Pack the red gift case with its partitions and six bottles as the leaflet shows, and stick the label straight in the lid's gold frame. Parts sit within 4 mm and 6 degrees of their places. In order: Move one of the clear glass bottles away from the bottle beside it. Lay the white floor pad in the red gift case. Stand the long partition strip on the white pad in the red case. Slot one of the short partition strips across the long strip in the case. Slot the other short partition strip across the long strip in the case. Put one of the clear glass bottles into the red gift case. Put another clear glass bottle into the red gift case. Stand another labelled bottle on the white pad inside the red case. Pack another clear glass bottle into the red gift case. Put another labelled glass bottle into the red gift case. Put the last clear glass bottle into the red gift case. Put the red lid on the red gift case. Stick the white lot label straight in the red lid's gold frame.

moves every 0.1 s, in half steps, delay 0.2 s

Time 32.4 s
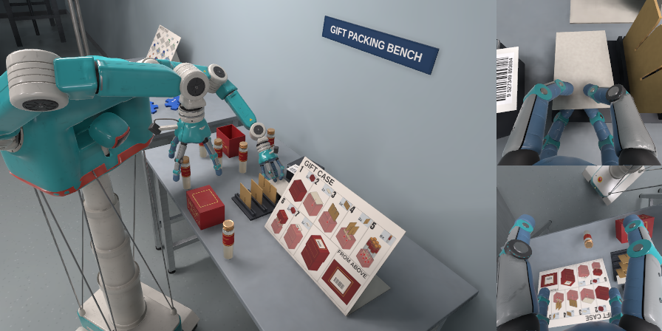C534 R469626436500600500550500587126t500427623i572500623m500572623r428500623e403564407 L535719547536571439464451421019t500515624i517500624m500483624r483500624e469635611

Lt500496498i497500499m500505498r504500498
Lt500492496i490500495m500512494r512500494
Lt500487494i483500491m500519490r519500490
Lt500485492i479500488m500523487r522500487
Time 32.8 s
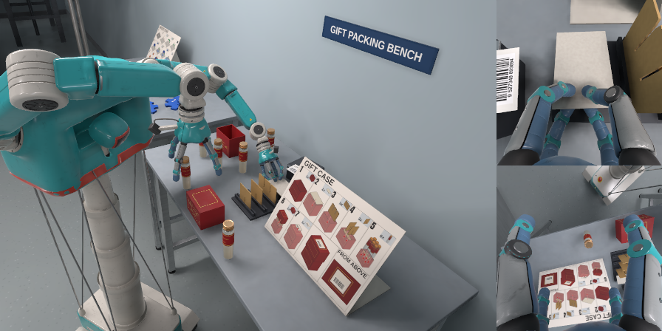C534 R469626436501600500550500587126t500427623i572500623m500572623r428500623e403564407 L535719547536571439464451421017t500514623i516500624m500483624r484500624e468635611

L496502501501500502500
L496504501i482500489m500521488
hold
Li483500490
